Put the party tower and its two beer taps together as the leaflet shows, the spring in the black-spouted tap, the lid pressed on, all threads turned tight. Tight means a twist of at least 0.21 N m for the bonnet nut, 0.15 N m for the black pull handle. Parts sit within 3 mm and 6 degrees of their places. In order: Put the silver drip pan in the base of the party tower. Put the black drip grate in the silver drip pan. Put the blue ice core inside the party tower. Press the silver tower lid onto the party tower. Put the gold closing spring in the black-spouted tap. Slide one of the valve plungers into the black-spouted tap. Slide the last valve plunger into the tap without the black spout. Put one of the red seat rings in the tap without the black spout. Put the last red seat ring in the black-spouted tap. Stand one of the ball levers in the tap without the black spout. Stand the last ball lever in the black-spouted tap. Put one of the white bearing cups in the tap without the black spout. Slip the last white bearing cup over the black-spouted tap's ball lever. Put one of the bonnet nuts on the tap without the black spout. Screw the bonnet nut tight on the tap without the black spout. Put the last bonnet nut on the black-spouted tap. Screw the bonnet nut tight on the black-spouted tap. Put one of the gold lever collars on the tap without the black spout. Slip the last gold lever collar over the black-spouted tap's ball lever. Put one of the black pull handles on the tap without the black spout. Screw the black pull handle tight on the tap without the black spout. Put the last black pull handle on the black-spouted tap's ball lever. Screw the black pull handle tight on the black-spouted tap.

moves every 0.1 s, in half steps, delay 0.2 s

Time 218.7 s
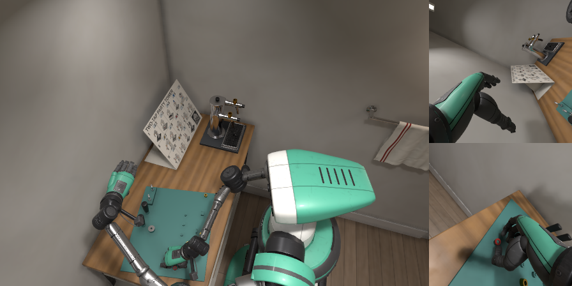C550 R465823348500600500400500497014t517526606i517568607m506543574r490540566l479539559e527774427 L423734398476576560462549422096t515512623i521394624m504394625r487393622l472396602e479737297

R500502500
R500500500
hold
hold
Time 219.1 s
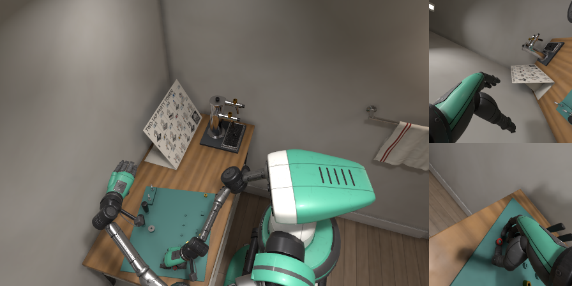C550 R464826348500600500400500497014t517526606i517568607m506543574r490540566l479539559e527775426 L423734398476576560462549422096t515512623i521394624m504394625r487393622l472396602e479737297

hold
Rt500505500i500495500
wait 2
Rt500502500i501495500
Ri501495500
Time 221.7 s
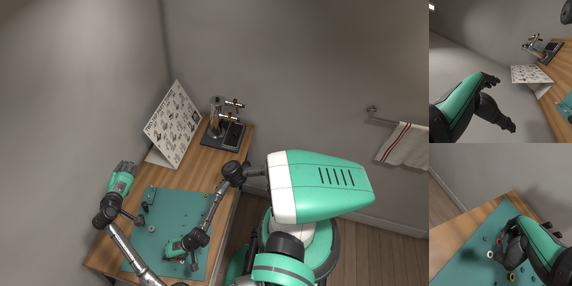C550 R466818357500600500400500497003t518533607i519558608m506544564r490541557l478541552e527772433 L423734398476576560462549422096t515512623i521394624m504394625r487393622l472396602e479737297

R524464606499502498500e545476591
R526466605499504498500e552476587
R528464604e557472583
R531464606e564468579
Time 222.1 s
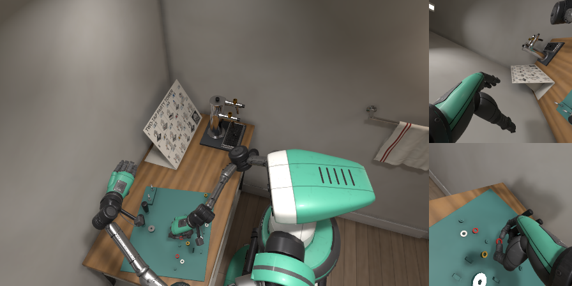C550 R470812375500600499400500498004t518533607i519558608m506545564r490542557l478541552e535769452 L423734398476576560462549422096t515512623i521394624m504394625r487393622l472396602e479737297

R532462605501502497500e569462575
R532462603e574460569
R532462603499504498500e580456563
R534462603e584452556
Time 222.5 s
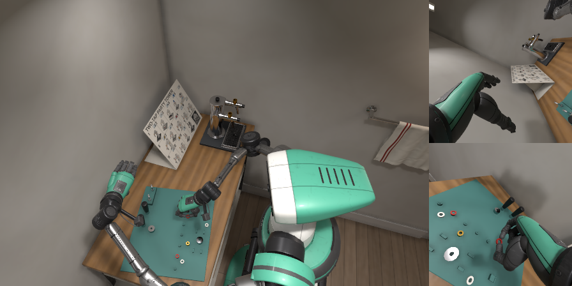C550 R477804399501600499400501500004t518533607i519558608m506545564r490542557l478541552e549763468 L423734398476576560462549422096t515512623i521394624m504394625r487393622l472396602e479737297

R534462603499502498500e588448548
R535462600499502498500e592444541
R535460600
R537460600499504498500
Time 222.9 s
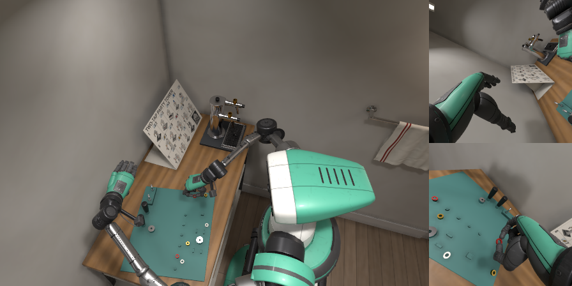C550 R483797418501600499400501502004t518533607i519558608m506545564r490542557l478541552e566753480 L423734398476576560462549422096t515512623i521394624m504394625r487393622l472396602e479737297

R538460601
R538460601
R538460601500502500500
R537460600
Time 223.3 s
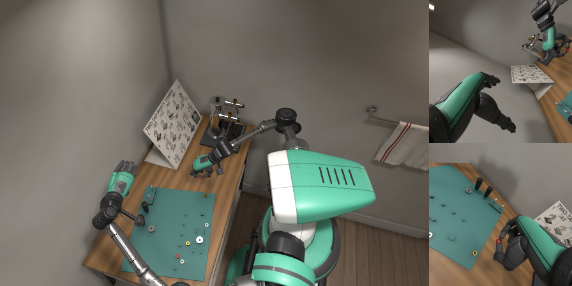C550 R492788441502600498400502504004t518533607i519558608m506545564r490542557l478541552e586741485 L423734398476576560462549422096t515512623i521394624m504394625r487393622l472396602e479737297

R537460600499504498500
R537460600
R538462601
R540462601499502498500e547480481
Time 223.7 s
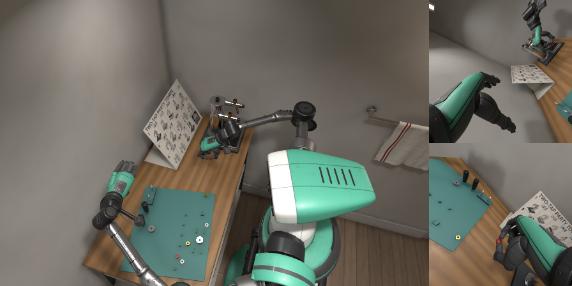C550 R500780461502600498400502506004t518533607i519558608m506545564r490542557l478541552e603730483 L423734398476576560462549422096t515512623i521394624m504394625r487393622l472396602e479737297

R540464601499504498500e543486483
R540464601
R540466603501502497500
R538466601501502497500
